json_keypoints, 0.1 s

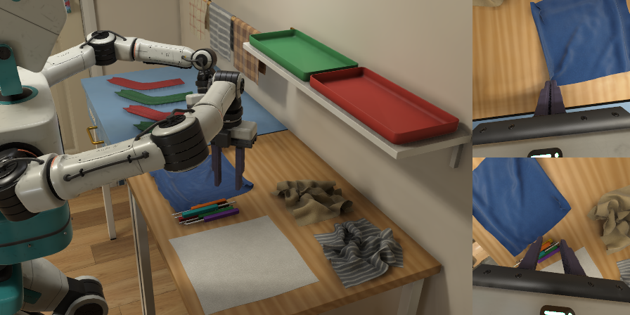R 514 -109 845, 1 1 -100, 75 -66 0, 43. L 579 141 799, 0 -32 -95, -100 0 0, 2. Base. Camera 96 -1138 1554, 34 80 -50, 92 -39 0
{"right": {"points": [513.3, -110.2, 965.1, 490.5, -88.1, 845.2, 537.7, -129.3, 845.0]}, "left": {"points": [578.7, 179.6, 912.5, 567.7, 141.2, 798.7, 590.0, 141.2, 798.8]}, "base": [0.0, 0.0, 0.000]}

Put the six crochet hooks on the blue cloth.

{"right": {"points": [503.9, -114.6, 965.1, 480.7, -89.8, 845.3, 525.2, -139.4, 845.0]}, "left": {"points": [577.9, 183.5, 911.1, 566.6, 141.6, 798.5, 591.0, 141.5, 798.7]}, "base": [-0.1, 0.0, 0.000]}
